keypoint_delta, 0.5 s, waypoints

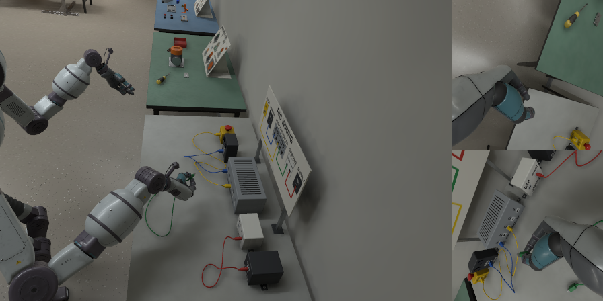R -28 947 886, 22 34 92, 59 70 -40, 0, tips 24 46 152, 24 71 154, 9 56 78. L -417 919 1492, 89 37 -26, 23 -86 -45, 10, tips 22 -36 153, 23 -80 155, 9 -54 93. Base. Camera 1885, 9 65 75, 99 -14 0

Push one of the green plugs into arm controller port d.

R564552502558459490541469495t501513496i502487495m500500501 L500500500501496498499504502t500500500i500500500m500500500 B500500500
